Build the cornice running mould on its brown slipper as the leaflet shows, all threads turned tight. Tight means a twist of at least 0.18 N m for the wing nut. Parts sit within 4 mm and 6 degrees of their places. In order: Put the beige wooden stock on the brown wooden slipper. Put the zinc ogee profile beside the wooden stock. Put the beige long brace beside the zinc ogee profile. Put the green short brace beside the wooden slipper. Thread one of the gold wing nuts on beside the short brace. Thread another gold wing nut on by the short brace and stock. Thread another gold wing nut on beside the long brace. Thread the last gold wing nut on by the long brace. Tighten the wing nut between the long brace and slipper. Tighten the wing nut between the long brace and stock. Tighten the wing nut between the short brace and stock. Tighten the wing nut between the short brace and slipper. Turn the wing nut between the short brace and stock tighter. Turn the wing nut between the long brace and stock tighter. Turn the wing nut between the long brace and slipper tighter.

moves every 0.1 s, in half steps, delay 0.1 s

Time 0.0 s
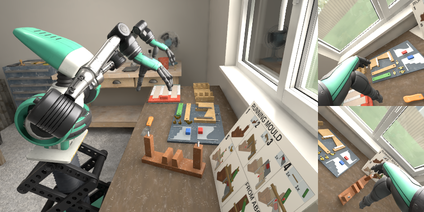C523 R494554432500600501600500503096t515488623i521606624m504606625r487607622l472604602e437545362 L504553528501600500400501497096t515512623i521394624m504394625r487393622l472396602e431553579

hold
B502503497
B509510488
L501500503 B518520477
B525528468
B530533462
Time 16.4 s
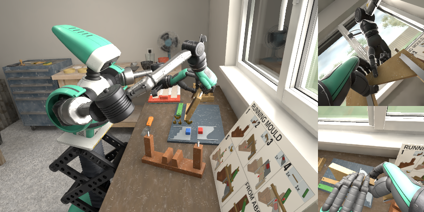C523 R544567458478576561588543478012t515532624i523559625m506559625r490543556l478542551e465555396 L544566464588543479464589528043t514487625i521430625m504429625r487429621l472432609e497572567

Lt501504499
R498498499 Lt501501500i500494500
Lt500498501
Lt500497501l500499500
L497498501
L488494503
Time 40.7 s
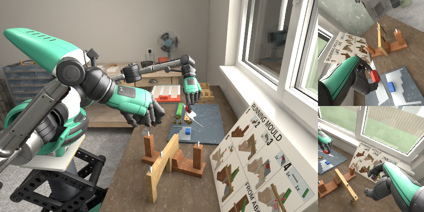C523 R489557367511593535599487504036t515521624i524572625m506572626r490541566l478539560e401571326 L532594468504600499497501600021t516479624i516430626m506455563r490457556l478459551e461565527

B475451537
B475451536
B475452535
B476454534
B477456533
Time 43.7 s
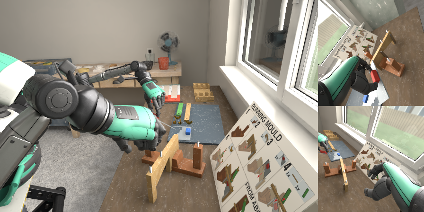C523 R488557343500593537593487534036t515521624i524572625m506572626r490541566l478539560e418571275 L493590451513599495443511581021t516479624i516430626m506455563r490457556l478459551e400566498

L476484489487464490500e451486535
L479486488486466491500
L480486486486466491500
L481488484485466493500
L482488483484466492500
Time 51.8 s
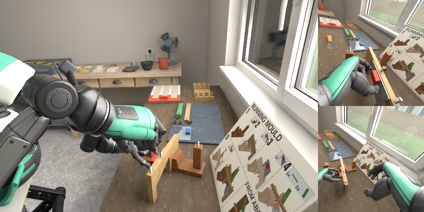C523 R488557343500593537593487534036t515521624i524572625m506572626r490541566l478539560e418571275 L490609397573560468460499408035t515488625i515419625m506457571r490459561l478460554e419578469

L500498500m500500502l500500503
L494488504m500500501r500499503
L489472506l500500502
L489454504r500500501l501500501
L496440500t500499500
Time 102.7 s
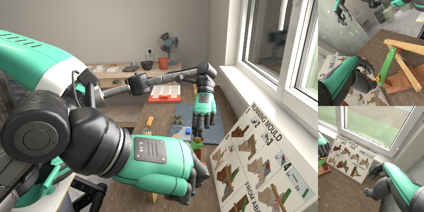C523 R504557314512593535599487502036t515521624i524572625m506572626r490541566l478539560e415571273 L533590408498600496527505596027t515474624i523432626m506432625r490460566l479461560e476564475

L493494567502484501500
L490508588502478501500
L491520600502474501500e456512590
L492524602502472501500
L491528600502472501500
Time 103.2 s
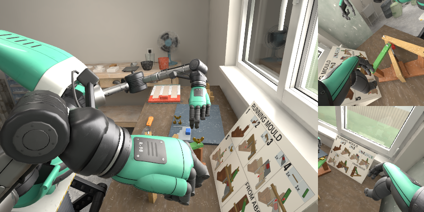C523 R504557315512593535599487502036t515521624i524572625m506572626r490541566l478539560e415571273 L531591429499600497508504600027t515474624i523432626m506432625r490460566l479461560e466567496

L489530599502472501500
L491532600502472501500
L491534600502470501500e442510559
L489536599502470501500
L489534599502472501500
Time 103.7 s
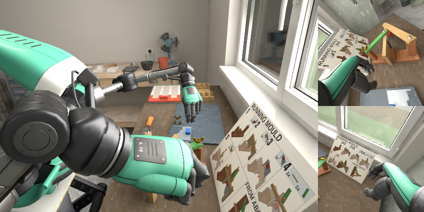C523 R504557314512593535599487502036t515521624i524572625m506572626r490541566l478539560e415571273 L529599453499600498484502599027t515474624i523432626m506432625r490460566l479461560e455571510

L490536597502472501500
L492536598502470501500
L492538598502470501500
L491538595502472501500
L492538593503472499500
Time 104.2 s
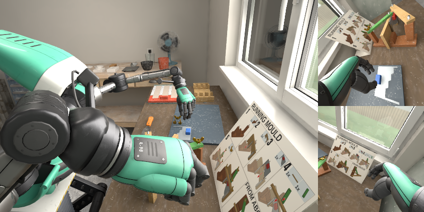C523 R504557314512593535599487502036t515521624i524572625m506572626r490541566l478539560e415571273 L527609479499600498458501591027t515474624i523432626m506432625r490460566l479461560e440575521

L492540589503474499500e456502519
L493536572503478499500
L496526551500484500500
L499514526500492500500
L498506508
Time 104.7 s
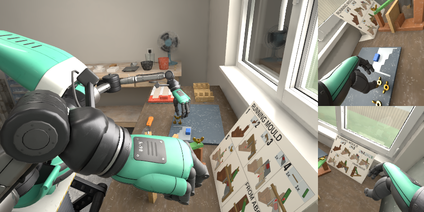C523 R504557315512593535599487502036t515521624i524572625m506572626r490541566l478539560e415571273 L525618500500600499440500580027t515474624i523432626m506432625r490460566l479461560e431576525

hold
hold
L500514500500498500500
L499530502
L499536502
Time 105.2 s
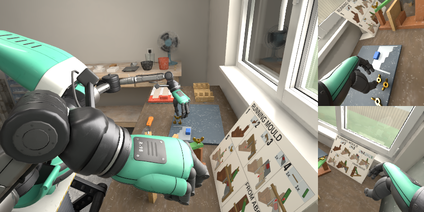C523 R504557314512593535599487502036t515521624i524572625m506572626r490541566l478539560e415571273 L525621501500600499438500579027t515474624i523432626m506432625r490460566l479461560e430577525

L500534500501500498500
L500532500
L498528499
L500516500
hold
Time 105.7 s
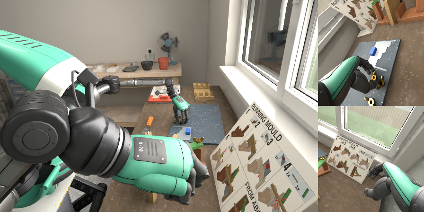C523 R504557314512593535599487502036t515521624i524572625m506572626r490541566l478539560e415571273 L525629501500600500438500579027t515474624i523432626m506432625r490460566l479461560e430579525

hold
Lt500497500i501504499m500503500
Lt500495500i500507499m500505500
Li500506500
Lt500495500i500504500m500505500
Lt500495500i500504500m500505500
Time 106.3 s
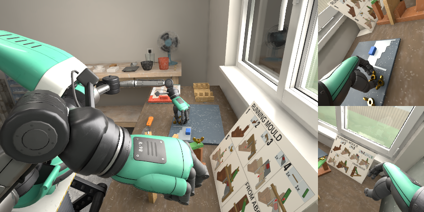C523 R504557314512593535599487502036t515521624i524572625m506572626r490541566l478539560e415571273 L525630501500600500438500579019t515471625i524438625m506436625r490460566l479461560e430579525

Lt500495500i500505500m500505500
Lt500494500i500505500m500505500
Lt500499500i500500499m500505500
Li500499499m500505500
Lt501495498i499503499m500501499
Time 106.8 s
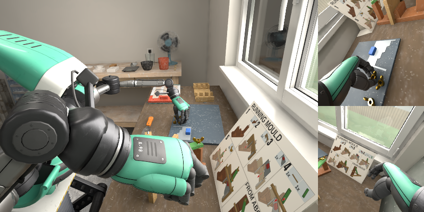C523 R504557314512593535599487502036t515521624i524572625m506572626r490541566l478539560e415571273 L525630501500600500438500579011t515469625i524441625m506444626r490460566l479461560e430579525

Lt501490497i499506499m500501498r500500499l500500499
Lt501487497m500502498r500500497l500500497
Lt501489498
Lr500500497
Li499506498r500500497l501499498
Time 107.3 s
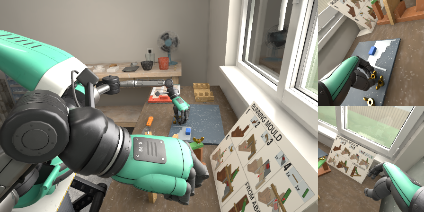C523 R504557314512593535599487502036t515521624i524572625m506572626r490541566l478539560e415571273 L525630501500600500438500579009t514467625i524441626m506444625r490460563l479461557e430579525

L500502500m500504498l501499498
Lr500500497l501499498
L500500500r500499498l500500498
L500492500
L500482500r500499498l500499498
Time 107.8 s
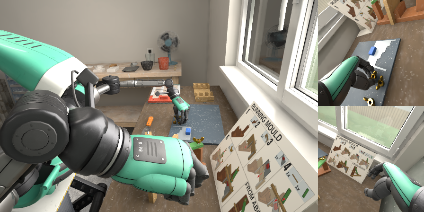C523 R504557314512593535599487502036t515521624i524572625m506572626r490541566l478539560e415571273 L525630501500600500438500579009t514467625i524441626m506444625r490460560l479460554e430579525

L500466500
L498456499
L498452499m500503499r499498499
L500458500
L500474500
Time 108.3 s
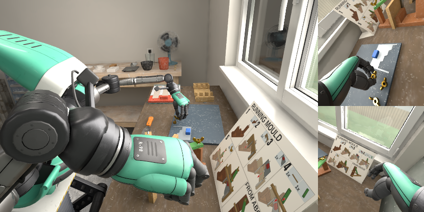C523 R504557314512593535599487502036t515521624i524572625m506572626r490541566l478539560e415571273 L525620501501600500438501579009t514467625i524441626m506444625r490458557l479459552e430577525

hold
hold
L500500500
L499498497
L496488480500502500500
L490476460499504502500
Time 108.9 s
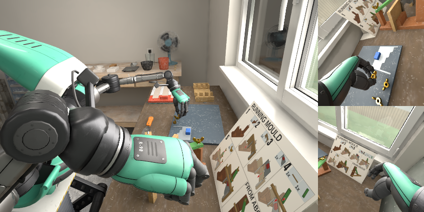C523 R504557315512593535599487502036t515521624i524572625m506572626r490541566l478539560e415571273 L525618501500600500438501579009t514466625i524441626m506443625r490457557l479458552e430577525

L482468434499506502500
L477464417497510501500e500488500
L475464407497512501500e505486498
L475466402499514502500
L474470400499514502500t503491497i498507498
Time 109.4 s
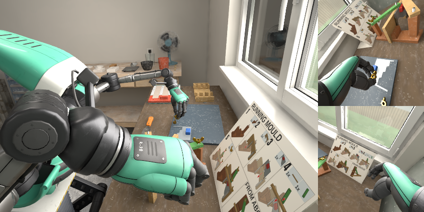C523 R504557314512593535599487502036t515521624i524572625m506572626r490541566l478539560e415571273 L521610483500600499444501583009t514466625i524441626m506443625r490457557l479458552e430574525

L477468399497512501500
L477470399497512501500
L474472400497514501500
L474474400499514502500e537484482
L475472398500514500500e541480477
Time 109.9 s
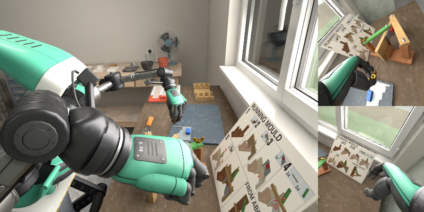C523 R504557314512593535599487502036t515521624i524572625m506572626r490541566l478539560e415571273 L513602454498600498456501590009t515467625i524441626m506444625r490457557l479458552e439572521

L475474398498514499500e542484476
L474476400498514499500e547486469
L474478400498514499500e549484465
L475478398498514499500
L473484397500514500500
